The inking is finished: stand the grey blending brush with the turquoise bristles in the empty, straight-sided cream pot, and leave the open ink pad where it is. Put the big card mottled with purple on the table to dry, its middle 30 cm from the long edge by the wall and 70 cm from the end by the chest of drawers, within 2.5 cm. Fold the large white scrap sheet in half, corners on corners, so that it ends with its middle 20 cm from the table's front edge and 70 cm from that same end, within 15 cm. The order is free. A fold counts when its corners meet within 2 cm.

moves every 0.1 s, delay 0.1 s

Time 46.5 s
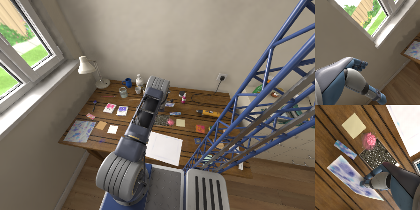C551 R515713425514550585492586450000t512535606i513546606m505538554r491536548e506600353 L368590279500600500599500483080t513510603i518411604m503411605r489410602e445522213

R501531514
R500529508
R500526504
R500524502
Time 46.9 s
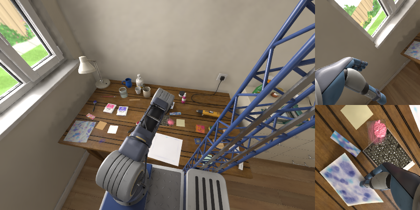C551 R516726430513550585492586450000t512535606i513546606m505538554r491536548e508617353 L368591279500600500599500483080t513510603i518411604m503411605r489410602e445522213

R500520500
R500516499
R500511500
R500507499
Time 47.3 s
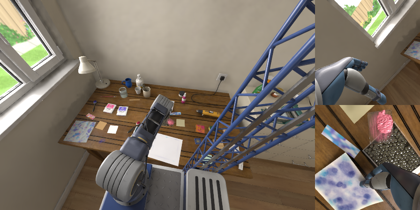C551 R515734430513550585492586450000t512535606i513546606m505538554r491536548e508624352 L368591279500600500599500483080t513510603i518411604m503411605r489410602e445522213

R500502499
hold
hold
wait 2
R497499501500497500500
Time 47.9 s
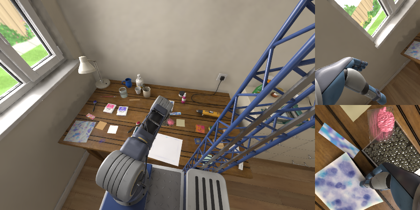C551 R515735430513550586492587451000t512535606i513546606m505538554r491536548e508627352 L368591279500600500599500483080t513510603i518411604m503411605r489410602e445522213

R494498502500495500500t501508497i502490497m500499502r500499501
R496497502500496500500t500500499i500498499m500499506r500499504
R499496502t500498499i500499499m500499507r500499505
R501496501t500492499i499511500m500500505r500499505
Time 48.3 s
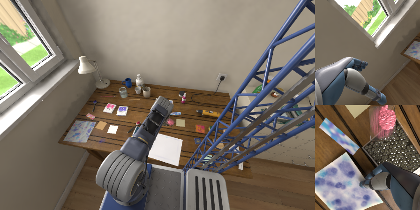C551 R513734431509550586495587450000t513533606i514545606m505537556r491535550e508627351 L368591279500600500599500483080t513510603i518411604m503411605r489410602e445522213

R501496501t500498498i499506499m500500503r500499504
R501496501t500490499i499512498
R501496502t500497500i500503500
R501496502t500491500i500509500
